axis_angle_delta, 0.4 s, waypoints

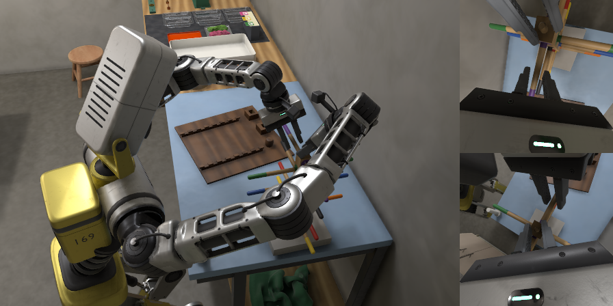R 496 -130 316, -24 48 -84, 89 45 0, 20. L 513 -60 286, 31 -28 -91, -91 21 -37, 26. Base. Camera -23 -724 1005, 34 66 -68, 89 -45 0

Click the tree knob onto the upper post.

right position: 0.1 -0.4 1.2; rotation: -0.06 -0.97 0.22 0.1
left position: -0.4 1.6 2.8; rotation: -0.23 0.24 0.94 4.0
